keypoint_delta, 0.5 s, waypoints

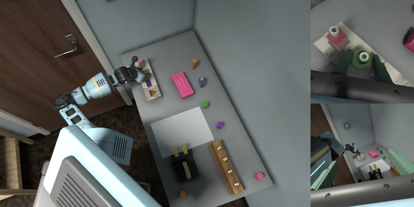R -5 729 -178, -5 7 100, 100 2 4, 110. L -185 1117 648, 42 76 50, 76 0 -65, 45. Base. Camera 1171, -10 92 37, 99 11 0

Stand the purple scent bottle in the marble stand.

R500500500 L500491500504501497497501503 B500500500
